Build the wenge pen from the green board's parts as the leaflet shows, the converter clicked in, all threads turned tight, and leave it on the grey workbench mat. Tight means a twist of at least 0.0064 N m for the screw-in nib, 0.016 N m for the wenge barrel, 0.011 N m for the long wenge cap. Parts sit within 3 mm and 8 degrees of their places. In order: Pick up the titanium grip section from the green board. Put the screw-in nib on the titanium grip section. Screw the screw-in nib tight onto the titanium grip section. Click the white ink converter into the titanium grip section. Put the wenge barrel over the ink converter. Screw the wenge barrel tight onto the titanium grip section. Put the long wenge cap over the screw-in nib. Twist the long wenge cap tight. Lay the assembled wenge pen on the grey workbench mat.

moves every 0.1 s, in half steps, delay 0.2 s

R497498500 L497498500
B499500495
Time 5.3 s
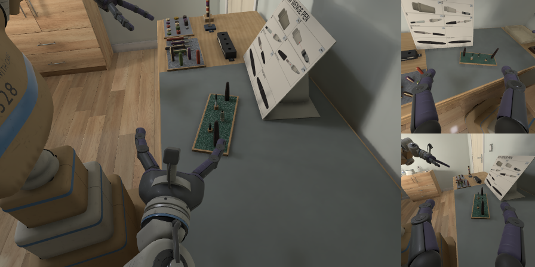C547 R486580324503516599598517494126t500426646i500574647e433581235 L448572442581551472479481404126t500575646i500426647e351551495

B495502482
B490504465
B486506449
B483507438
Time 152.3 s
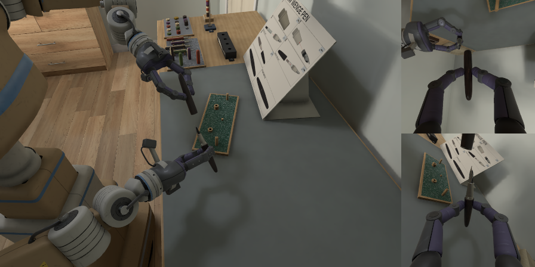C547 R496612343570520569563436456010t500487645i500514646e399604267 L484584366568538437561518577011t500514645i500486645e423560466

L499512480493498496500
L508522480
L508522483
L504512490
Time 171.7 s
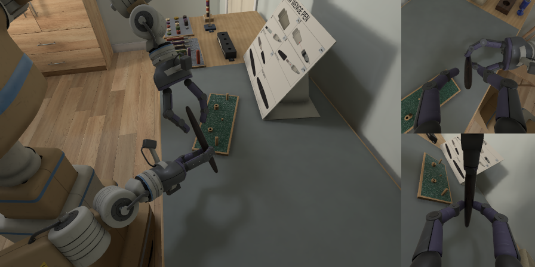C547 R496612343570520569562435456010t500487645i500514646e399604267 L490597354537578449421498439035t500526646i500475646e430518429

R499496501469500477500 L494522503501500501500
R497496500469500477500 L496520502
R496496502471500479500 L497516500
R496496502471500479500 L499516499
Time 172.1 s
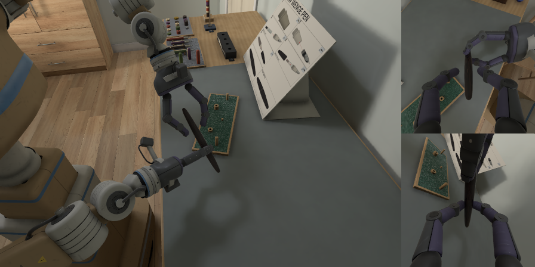C547 R496612343573523564550418472010t500487645i500514646e400602265 L490602354537578450419500441035t500526646i500475646e431521428

R497498503472500480500 L499516499501500501500
R497496503474500481500 L500514497
R496496502476500481500 L501512496
R497498500478500483500 L501510496
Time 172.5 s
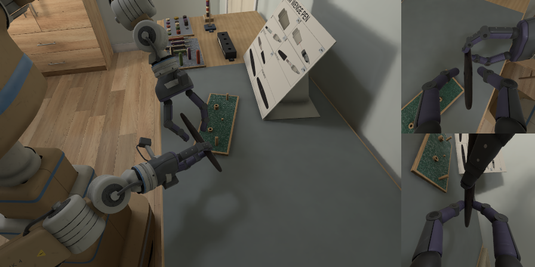C547 R496612344577525559537408490010t500487645i500514646e400602264 L490606354536579451419500441035t500526646i500475646e432523427

R497498500478500483500 L501508496501500501500
R499496501478500485500 L501506496
R497496503482500487500 L501504496
R497496503484500488500 L501504496
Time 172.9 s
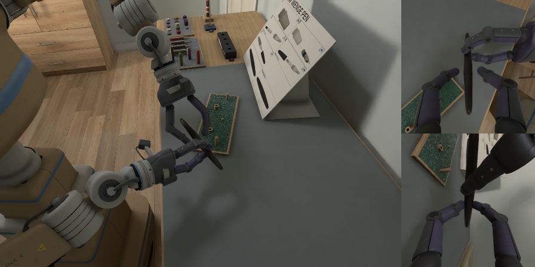C547 R496612343580524555526403505010t500487645i500514646e400602264 L491609353536580451419500441035t500526646i500475646e433525425

R496498502487500491500 L500504497
R497496500491500495500
R497496500497500497500
hold
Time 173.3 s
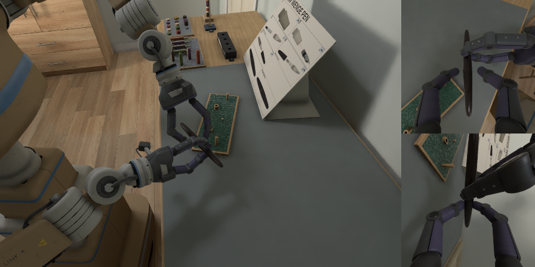C547 R496612344581524553518403516010t500487645i500514646e400602264 L491610352535580451419500441035t500526646i500475646e433527424

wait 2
L499496499t500495500i500505500
L500498497500498500500
L499498499t500495500
Lt500495500i500505500
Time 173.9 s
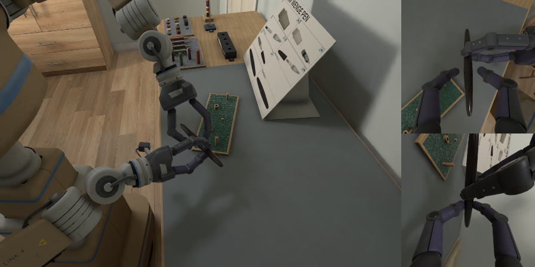C547 R496612344582524553518403517010t500487645i500514646e400602264 L491610352536580451419500441031t500524646i500477646e433527423

Lt500495500i500504500
Lt500495500i500504500
L497498500500502500500t500495500i500505500
Lt500495500
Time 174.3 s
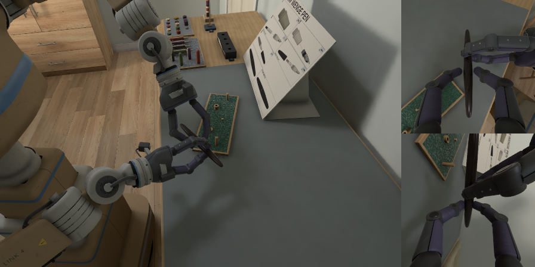C547 R496612344582524553518403517010t500487645i500514646e400602264 L491610352536580452420500440019t500517646i500482646e433527423

Lt500499500i500501500
Lt500495498i500508497
Lt500490495i500515493
Lt500487494i500520491
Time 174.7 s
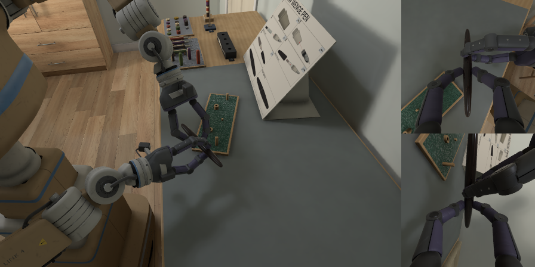C547 R496612344582524553518403517010t500487645i500514646e400602264 L491610351535580451419500441015t500515647i500483647e433527423

Rt500515493i500476489 Li500518492
R499498501499500499500t500505498i500491497 L497496503500498500500i500519492
Rt500499500i500501500 Lt500488495
Rt500497500i500503500
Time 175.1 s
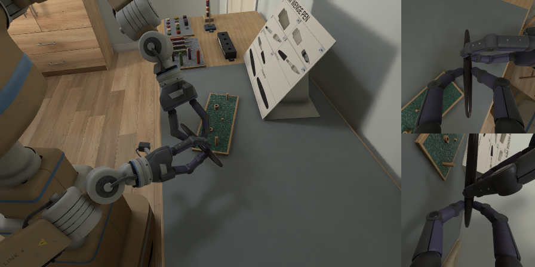C547 R496612344582524553518403517011t500487645i500514646e400602264 L491610351536580451420500441012t500514646i500485646e433527423

R499496499t500495500i500505500
Rt500488500i500511500
R496496499i500509500
R488494495t500493500
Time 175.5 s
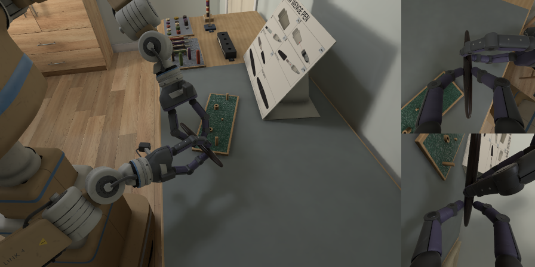C547 R496612344582524553517403517023t500480646i500520646e400602264 L491610352536580452420500440012t500514646i500485646e433527423

R478488488t500498500
R461478478
R445470469 L497498500
R434466459 L497508497500498500500
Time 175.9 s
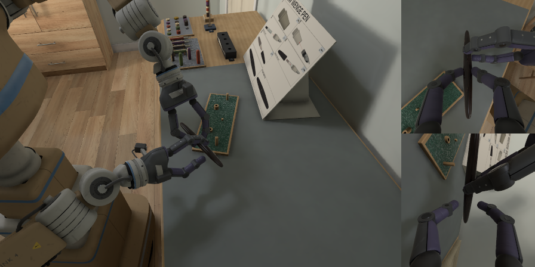C547 R492610341582524553517403517036t500473646i500526646e398602260 L491610352536580452420500440012t500514646i500485646e433527423

R429464457 L495520493500492500500
R430464458 L494540489500484500500
R437466462e468480443 L492558485500476500500e509548470
R453476471 L492568482501472499500e508564467
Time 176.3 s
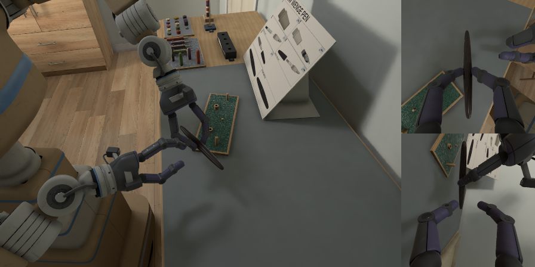C547 R478603332582524552517403517036t500473646i500526646e389601249 L491615350538580454423500436012t500514646i500485646e434530421

R469484483 L492568482501472499500
R484490494 L494558489500480500500
L495544493500488500500e501554484
L497534500500494500500e500544497
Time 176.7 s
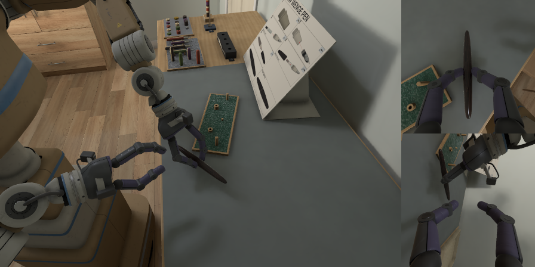C547 R472600328582524553517403517036t500473646i500526646e385598242 L490629347546580462436500423012t500514646i500485646e435541414

L497524503
L497516503
L497510500
L499504501
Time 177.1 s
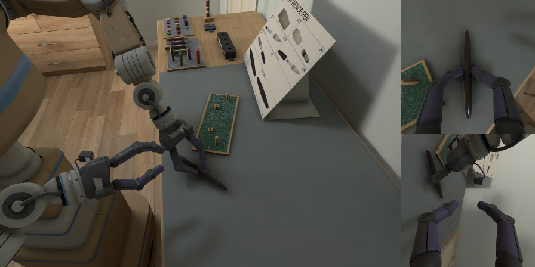C547 R472600328582524553517403517036t500473646i500526646e385598242 L490635347546580463438500422012t500514646i500485646e435548414

hold
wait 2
Lt500490496i500514495
L497500503500498500500t500497499i500505499
Lt500501500i500499500
